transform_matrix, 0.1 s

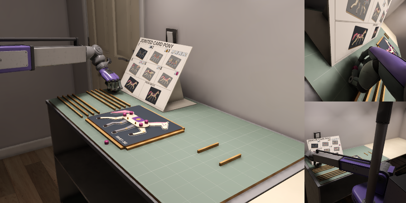R 734 351 8, 0 0 -100, 47 -88 0, 0, tips 18 36 103, 19 60 104, 7 32 74, -8 28 68, -17 30 59. Base. Camera 324 -1017 452, 39 86 -33, 91 -42 0
matrix: 0.881 0.473 0.002 0.734 0.473 -0.881 -0.002 0.351 0.001 0.003 -1.000 0.008; gripper: 0.000; thumb: 0.018 0.036 0.103; index: 0.019 0.060 0.104; middle: 0.007 0.032 0.074; ring: -0.008 0.028 0.068; little: -0.017 0.030 0.059
base: 0.000 0.000 0.000

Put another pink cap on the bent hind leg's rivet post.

matrix: 0.881 0.473 0.002 0.734 0.473 -0.881 -0.002 0.347 0.001 0.003 -1.000 0.028; thumb: 0.018 0.039 0.101; index: 0.020 0.055 0.101; middle: 0.007 0.032 0.071; ring: -0.008 0.028 0.065; little: -0.017 0.031 0.057
